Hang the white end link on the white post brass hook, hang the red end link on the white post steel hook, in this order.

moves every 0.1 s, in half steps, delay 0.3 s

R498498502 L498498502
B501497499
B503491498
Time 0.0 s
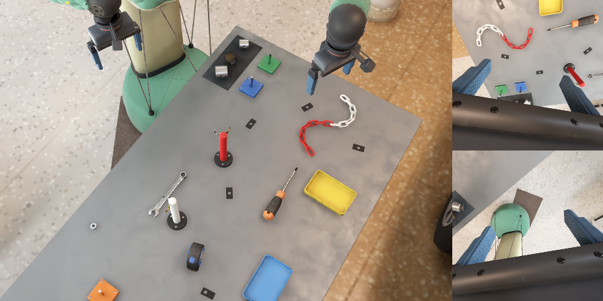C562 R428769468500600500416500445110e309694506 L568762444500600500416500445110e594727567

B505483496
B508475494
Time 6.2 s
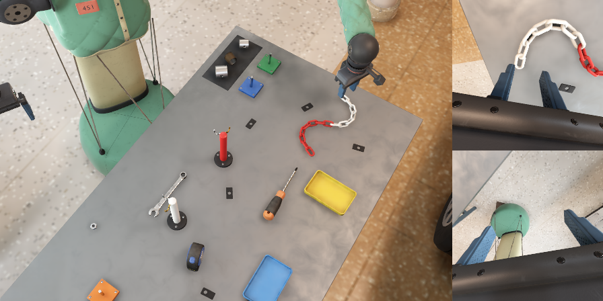C562 R364768413500600500411500454110e249693462 L602836488499600499417499444041e580767612

hold
hold
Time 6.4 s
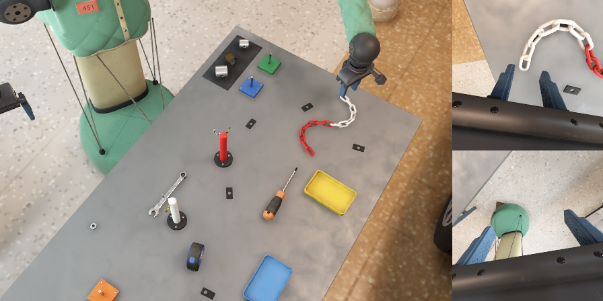C562 R364769413500600500411500454110e249693462 L603836489500600499418499443041e579767612

hold
L498496502
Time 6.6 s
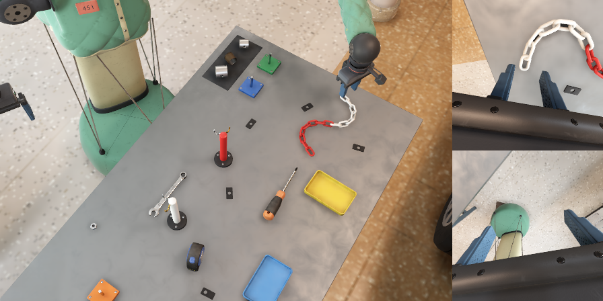C562 R364769413500600500411500454110e249693462 L603836489500600500418499443041e579767613

L496494502
hold
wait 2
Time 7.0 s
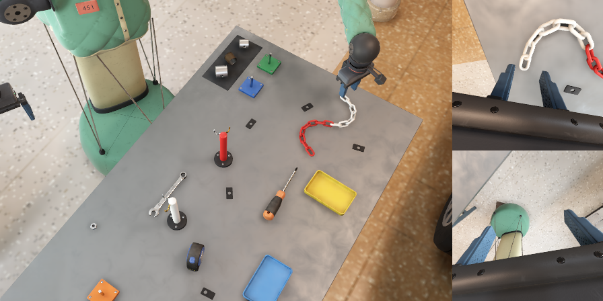C562 R364769413500600500411500454110e249693462 L603836489500600500418499443041e579767613

L500506502500498498495
L501518506
L501536508
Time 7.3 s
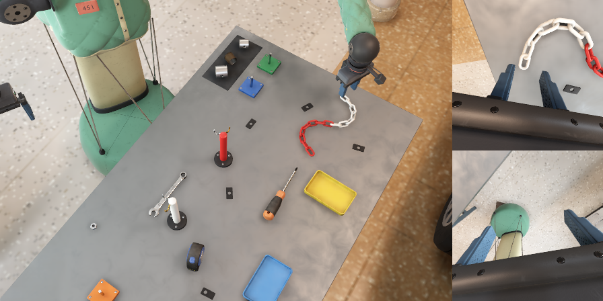C562 R364769413500600500411500454110e249693462 L603836489500600500418500443041e579767613

L501546510
L501544508502500500500
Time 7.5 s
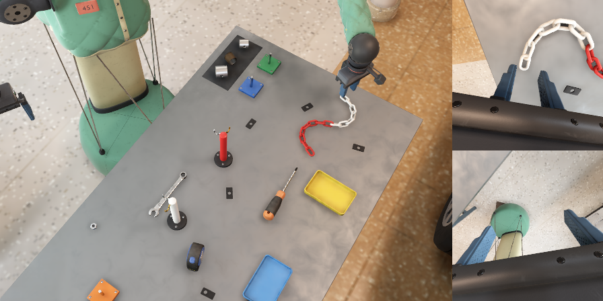C562 R364769413500600500411500454110e249693462 L603837489500600500418500443036e579767613

L500532504
L498522502
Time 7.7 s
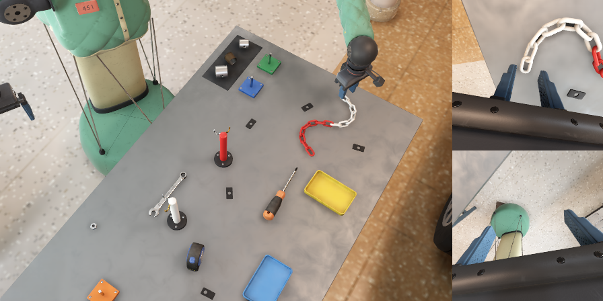C562 R364769413500600500411500454110e249693462 L603842490500600500418500443036e579768613

L498514502
L500506502
